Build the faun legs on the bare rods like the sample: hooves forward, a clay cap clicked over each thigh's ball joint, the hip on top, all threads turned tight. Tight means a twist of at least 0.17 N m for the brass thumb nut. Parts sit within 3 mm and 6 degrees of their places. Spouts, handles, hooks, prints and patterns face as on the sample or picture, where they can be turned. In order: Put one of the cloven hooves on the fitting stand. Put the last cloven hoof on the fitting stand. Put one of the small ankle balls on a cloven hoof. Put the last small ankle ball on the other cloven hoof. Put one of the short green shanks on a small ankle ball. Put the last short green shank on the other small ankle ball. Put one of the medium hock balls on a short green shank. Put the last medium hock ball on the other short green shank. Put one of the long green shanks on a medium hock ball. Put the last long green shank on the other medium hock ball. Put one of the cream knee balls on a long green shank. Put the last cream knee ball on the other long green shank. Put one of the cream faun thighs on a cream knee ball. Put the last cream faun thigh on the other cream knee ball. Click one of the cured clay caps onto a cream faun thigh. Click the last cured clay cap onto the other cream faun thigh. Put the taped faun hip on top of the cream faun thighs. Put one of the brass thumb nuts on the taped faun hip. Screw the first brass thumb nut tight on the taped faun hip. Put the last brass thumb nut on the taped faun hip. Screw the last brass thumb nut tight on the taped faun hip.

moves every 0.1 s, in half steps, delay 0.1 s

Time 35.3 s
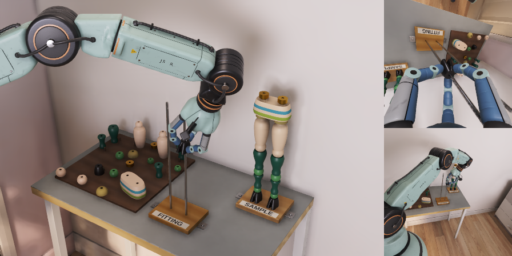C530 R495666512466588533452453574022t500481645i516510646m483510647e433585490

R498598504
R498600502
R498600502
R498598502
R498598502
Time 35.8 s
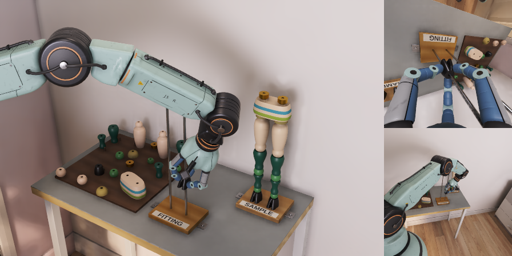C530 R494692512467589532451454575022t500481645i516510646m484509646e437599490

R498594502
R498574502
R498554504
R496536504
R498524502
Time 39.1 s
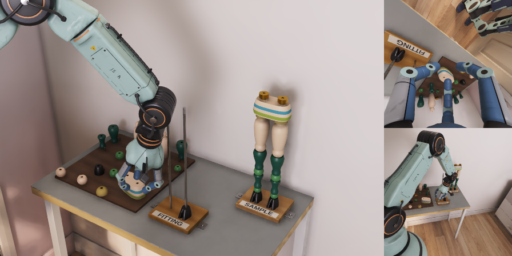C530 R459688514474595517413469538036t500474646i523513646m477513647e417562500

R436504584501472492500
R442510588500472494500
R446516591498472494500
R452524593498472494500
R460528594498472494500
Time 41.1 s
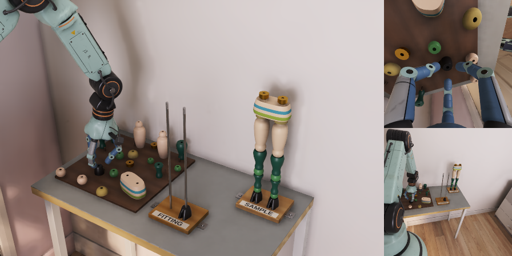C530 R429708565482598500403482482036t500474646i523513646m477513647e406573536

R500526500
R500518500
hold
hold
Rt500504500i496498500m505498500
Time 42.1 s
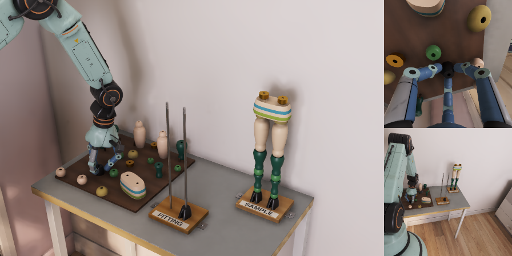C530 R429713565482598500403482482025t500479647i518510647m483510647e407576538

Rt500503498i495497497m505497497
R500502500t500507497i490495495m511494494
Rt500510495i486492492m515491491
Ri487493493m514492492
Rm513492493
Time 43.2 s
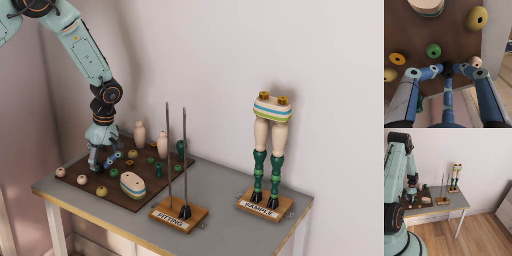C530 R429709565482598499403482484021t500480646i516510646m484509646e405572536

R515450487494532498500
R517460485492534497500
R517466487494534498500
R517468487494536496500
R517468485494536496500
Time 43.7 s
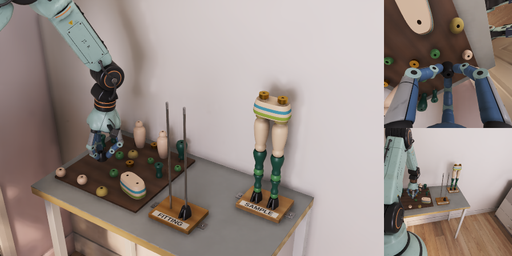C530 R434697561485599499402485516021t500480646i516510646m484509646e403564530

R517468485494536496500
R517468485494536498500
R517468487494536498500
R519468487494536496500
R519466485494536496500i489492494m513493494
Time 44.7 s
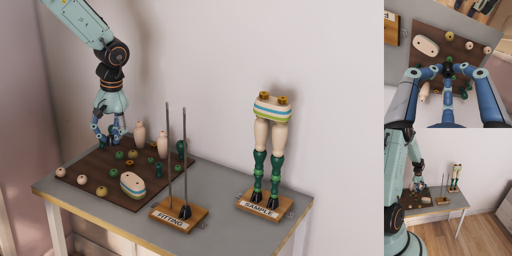C530 R443679553492600498435497576021t500480646i517509646m484509646e398553521

R517468487496536496500
R517466485496536496500
R517468485496536496500
R519468485496536496500
R519468485498536496500
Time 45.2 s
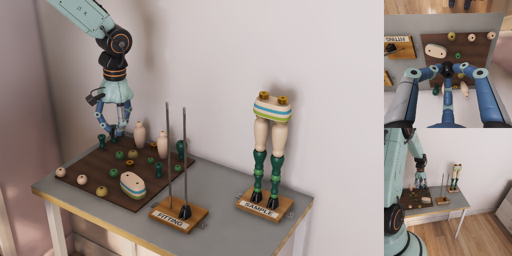C530 R448670549495600496466502594021t500480646i517509646m484509646e395549517

R517468487498536496500
R515466487498536496500
R517468485498536496500
R517468485498536496500
R517468485498536496500
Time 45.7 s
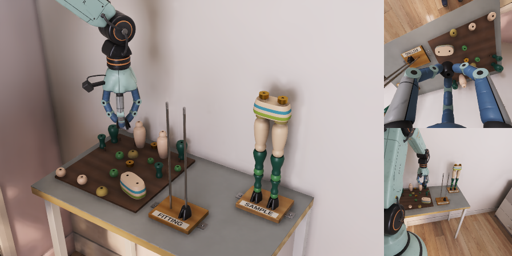C530 R453661545498600496500504600021t500480646i517509646m484509646e393546513

R517468485498536496500t500510495i488494494m512492493
R517468485498536494500
R517468487498534494500
R517466487500536496500
R517468485500536496500
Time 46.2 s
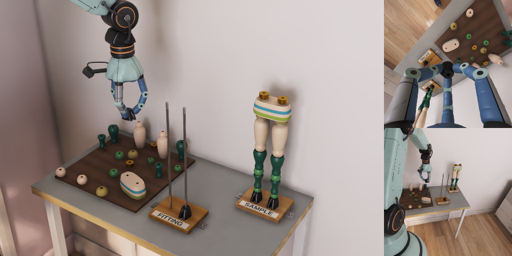C530 R458652541501600495534504594021t500480646i516509646m484509646e391544510

R519468485500536494500
R519468485500536494500
R517468485500536494500
R517468485500536494500
R517466487502536496500
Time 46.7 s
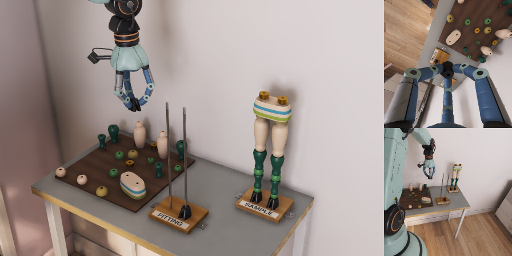C530 R463643537505600495565501576021t500480646i516509646m484509646e389542507

R517468487502536496500
R517470485500536494500
R517470485500536494500
R519474483502534494500
R521476483502536494500
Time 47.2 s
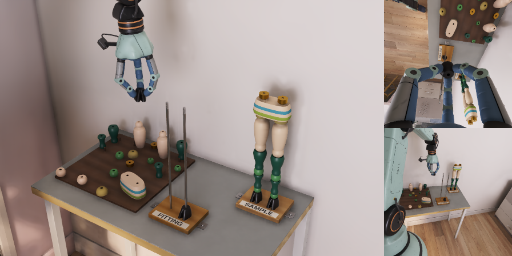C530 R468634533508600494587496549021t500480646i516509646m484509646e388541505

R521480483502536494500
R521484481502536494500
R521488479502536494500
R523490479504536494500i489492494
R525494480504536494500
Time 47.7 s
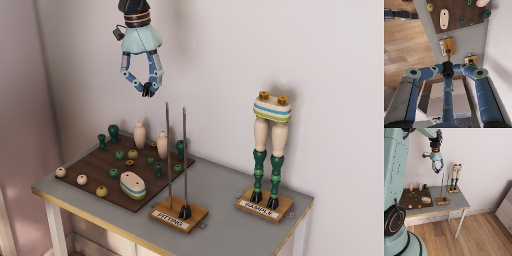C530 R474629528511599493598490517021t500480646i516509646m484509646e389541503

R528498478504536494500
R528502478504534494500
R528502478504534494500
R523504481502530494500
R517506485502522494500
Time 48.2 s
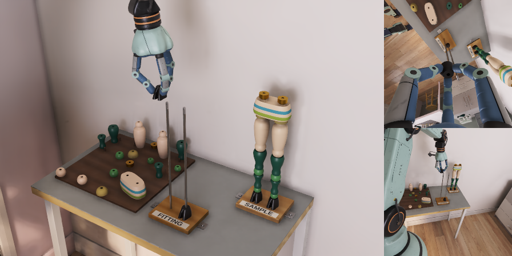C530 R481629521514599493597485483021t500480646i516509646m484509646e393543502

R509504491502512496500
hold
hold
hold
R502504500500496506500
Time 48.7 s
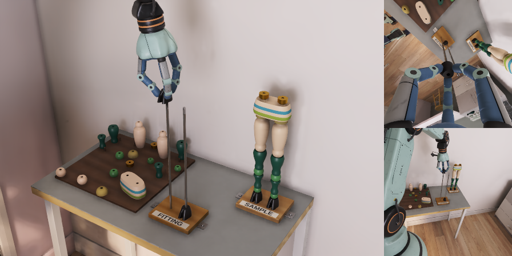C530 R483630520515599493595483475021t500480646i516509646m484509646e393543502

R504508498499492508500
R506512498500494504500
R502516500500498502500
R500526500
R500536500498500498500
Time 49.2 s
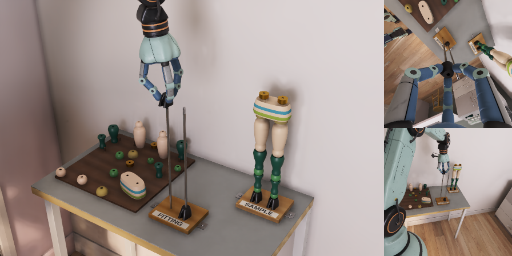C530 R484634520511599493597487479021t500480646i517509646m484509646e397545502

R498544500495500490500
R496548502491500479500
R496550502488500471500
R496550500486500467500t500511495i488494494m512493494
R496550500484500467500
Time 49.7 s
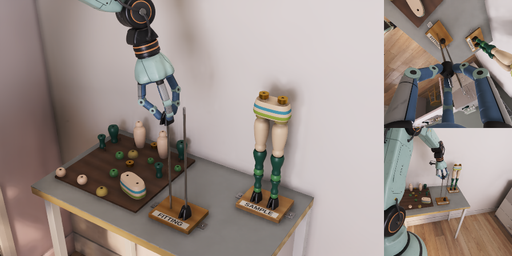C530 R483647519531594484592466481021t500480646i517509646m485509646e394544505

R498552502486500469500
R500566502
R502582500500500498500
R504592498
R504594498502500502500
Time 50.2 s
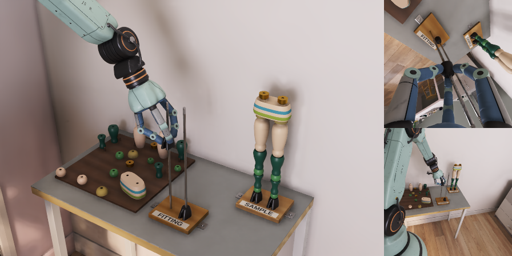C530 R483667520542588479587454483021t500481645i516510646m485510647e400549510

R504594498
R504596498
R504596500
R504594500
R504592498t500509497i488492494m511491493
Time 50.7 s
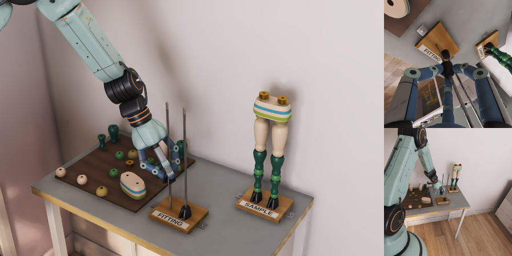C530 R483693520541589480588455483021t500481645i516510646m485510647e413564516

R504588498
R502568500
R502548500
R502532498
R502522498
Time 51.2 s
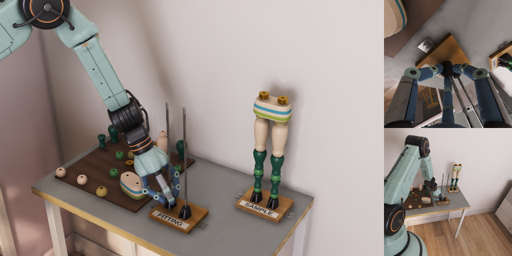C530 R483710519541589480588455483021t500481645i516509646m484509646e420577519

hold
hold
R504500500
hold
hold
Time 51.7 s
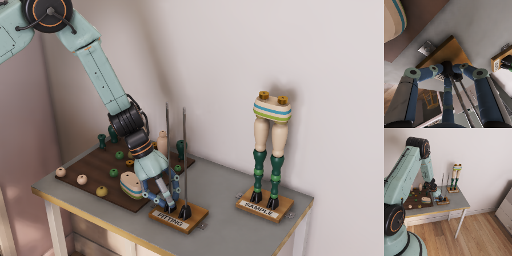C530 R483711519541589480588455483021t500481645i516509646m484509647e420578520

R504500498500500500500t500507497i491494495m509493495
Rt500502499i497498498m503498498
Rt500499500i501501500m499501500
Rt500497500i503502500m497502500
Rt500495500i504502500m496502500
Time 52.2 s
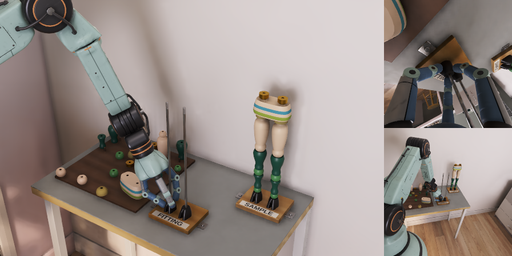C530 R483711519541589480588456483025t500479645i518510646m483510647e421578519

R502500500t500494501i505503500m494503500
Rt500494501
Rt500498501
Rt500500501
hold
Rt500501500
hold
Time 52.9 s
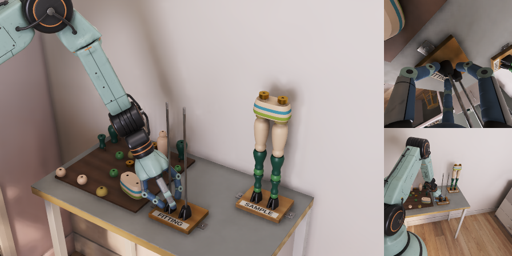C530 R483711519541589480588455483036t500474647i523513646m477513647e420578520

hold
R496490502
R488478503
R468466506
R451462515
R459464541504502506500
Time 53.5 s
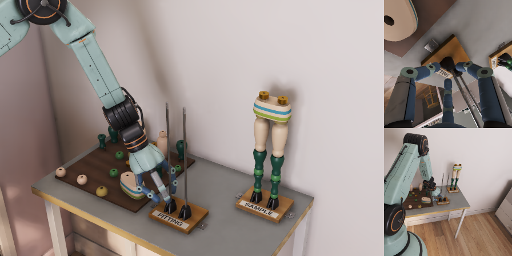C530 R477704521541589480588455483036t500474646i523513646m477513647e415571520

R484470565507506514500t500504500i496498500m504498500
R511480581511506519500t500503499i496498499m505497499
R528490586511506519500t500503500i497498500m503498500
R534494588513508519500t500503499i496498498m504498498
R536494591513508521500t500501501i500500501m500500501
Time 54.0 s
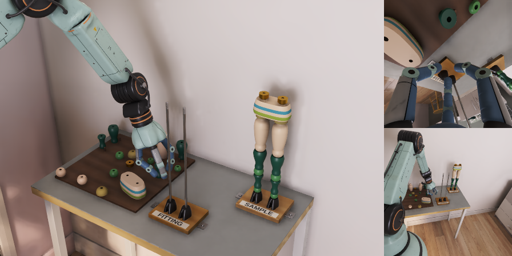C530 R479700543526596486592471474027t500478646i519511646m481511646e414573525

R536500593515508523500t500502499i497498499m504498499
R536512593514510525500t500499501i501500501m499501501
R529532576514510525500
R520548555513508523500
R512546531509506515500
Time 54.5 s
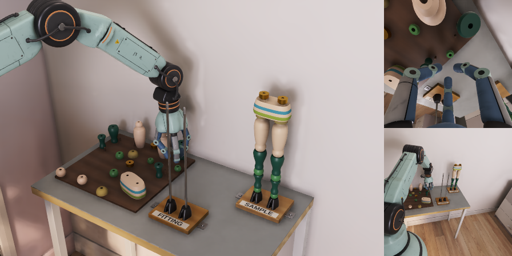C530 R487705565503600497593496464027t500478647i518511646m482511647e422595531

R505534514505504508500
R502518504504502504500
hold
hold
R502512498500500498500
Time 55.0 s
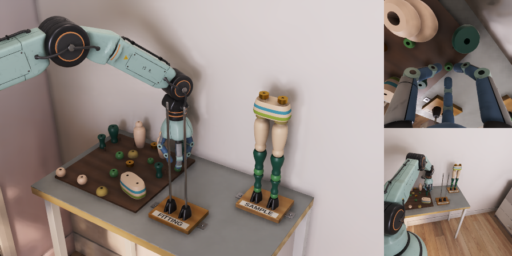C530 R488710567498600499593501462027t500478647i519511646m481511647e424602531

R504524498500500496500
R502528500
R500522500
R500512500
hold
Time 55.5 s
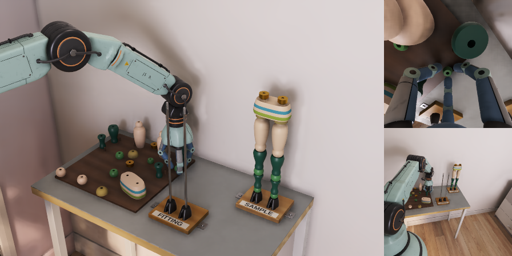C530 R488716567500600499593500462027t500478647i519511646m481511647e425605531

Rt500506500i496498500m504497500
hold
Rt500506500i496498500m505497500
Rt500506500i496498500m505497500
Rt500506500i496497500m502499500
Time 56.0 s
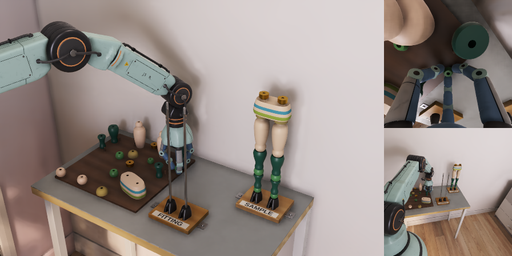C530 R488715567500600500593500462018t500484647i515509647m485508647e425605531

Rt500505498i494497497m506496497
Rt500509494i488493492m512493492
Rt500513492i483490489m517490489
Rt500512493i484491490
Ri485492491m516491491
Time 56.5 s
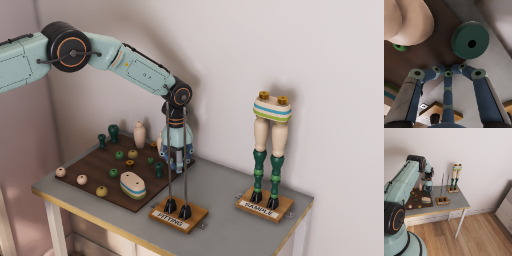C530 R488716567500600499593500462014t500486646i514508646m487508646e425605531

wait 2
R500488500
R500474500
R500448494
R499428484500502500500
R498412474
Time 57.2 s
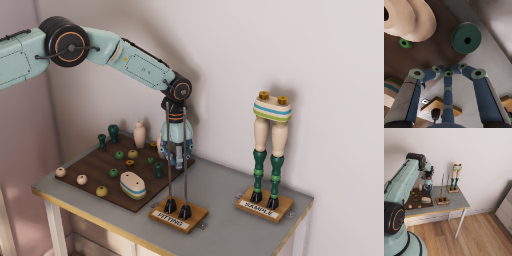C530 R488707566500600500592499462014t500486646i514508646m487508646e423596530

R496406466
R497406462
R497406460500502502500
R499404460
R499404460
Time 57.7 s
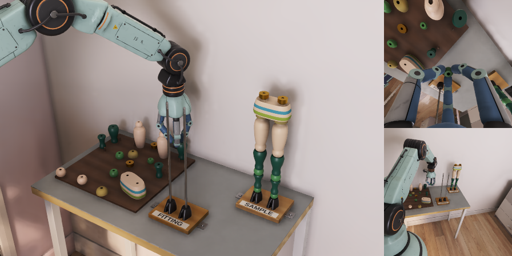C530 R487681556500600500592500460014t500486646i514508646m487508646e418575522

R497404462
R497404462
R497408462500502500500
R497404462
R497404462498502502500
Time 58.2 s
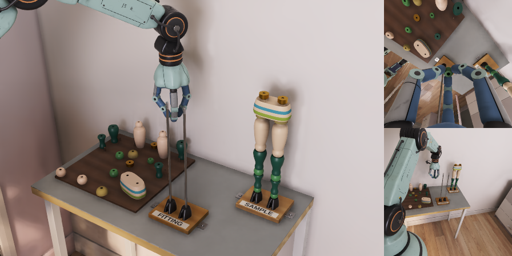C530 R486655545501600501591500460014t500486646i514508646m487508646e410560513

R499408460
R497416448
R494428435500502500500
R495454426
R495484426
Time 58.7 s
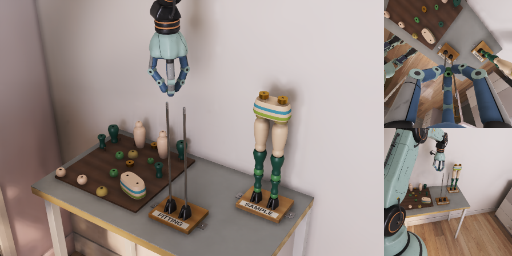C530 R485632530501600500591500458014t500486646i514508646m487508646e403550505

R496500444
R498504466
R499504486
hold
hold
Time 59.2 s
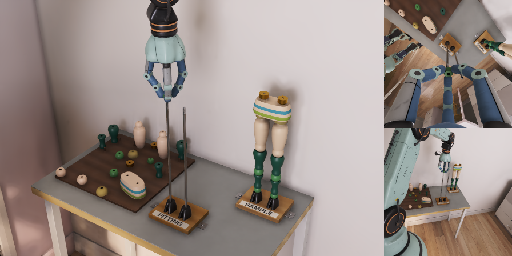C530 R484632520500600500591500458014t500486646i514508646m487508646e401548501

R500500500i484493491m517492490
hold
R500504500498500500500
R498510500496500500500
R498516500
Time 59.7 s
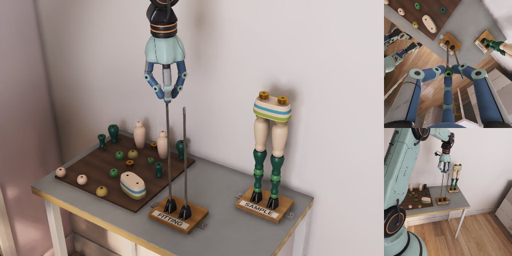C530 R484633519500600499591499458014t500486646i514508646m487508646e402548502

R500518500
R498528500497500492500
R498540502493500484500
R496544502490500475500
R496546500486500469500
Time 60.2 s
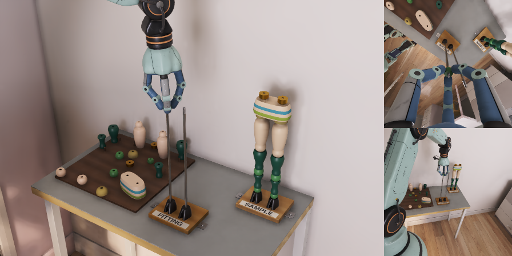C530 R483642520511599493590487459014t500486646i514508646m487508646e399546503

R496546502486500465500
R498548500486500465500
R498550500486500469500
R498558500488500473500
R500576500493500484500t500510496m516491491
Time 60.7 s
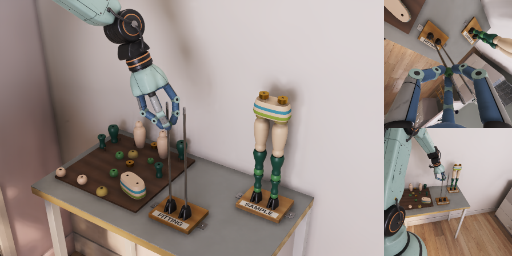C530 R483655520540590481582456463014t500487645i514509646m487509646e394545507

R502592498
R504600498
R504604498
R504604498t500509496i482491490m516489490
R504604498
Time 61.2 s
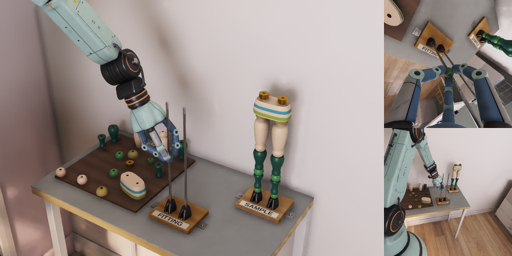C530 R483681520542589480581454463014t500487645i514509646m487509646e406556513

R504602498
R504598498
R504580498
R504558498
R504538498
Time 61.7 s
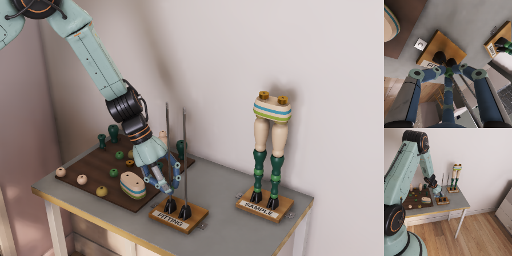C530 R482703520542589480581454463014t500487645i514509646m487509646e417571518

R504526498
R504514498
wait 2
Rt500508497m517490490
hold
R504504498
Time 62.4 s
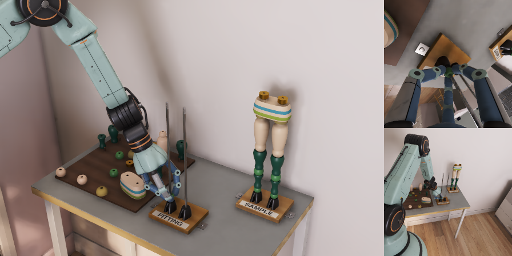C530 R482706520542589480581454463014t500487645i514509646m487509646e418574519

R504508498t500506498i486493493m513492493
R502508498t500502499i495498498m505497498
R500504500t500499500i501500500m499500500
R498500500t500497500i503501500m497501500
R498500500t500496500i504502500m496502500
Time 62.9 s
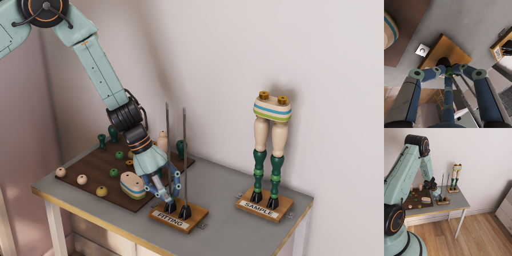C530 R482708520542589480581454463017t500485646i515510647m485510647e419574519

hold
Rt500497500i501501500
Rt500497501i501500500
Rt500497501m499500500
R500498502
R496488502
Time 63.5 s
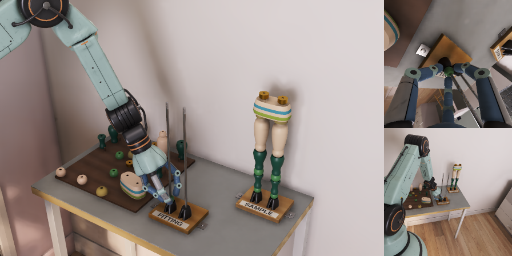C530 R482707520542588480580453463027t500479646i519511647m482511647e419574519

R488476505t500499500
R463474522
R441480538502504502500
R452484561510514507500
R473488580515524511500
